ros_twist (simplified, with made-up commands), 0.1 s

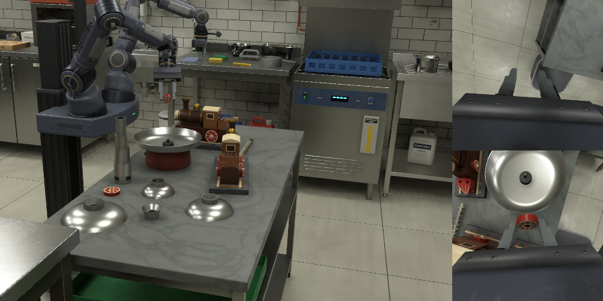R 420 -157 1000, 18 -47 -86, -94 -35 0, 38. L 381 420 1053, 0 0 -100, 17 -99 0, 38. Base. Camera 1115 -2030 1441, -22 92 -31, 97 24 3

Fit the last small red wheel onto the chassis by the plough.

right_twist: {linear: {x: 0.055, y: 0.242, z: 0.055}, angular: {x: -0.27, y: -0.06, z: -0.19}}
right_gripper: {position: 0.028}
left_twist: {linear: {x: 0.005, y: 0.005, z: -0.004}, angular: {x: 0.00, y: 0.00, z: 0.00}}
left_gripper: {position: 0.038}
cmd_vel: {linear: {x: 0.000, y: 0.000}, angular: {z: 0.00}}
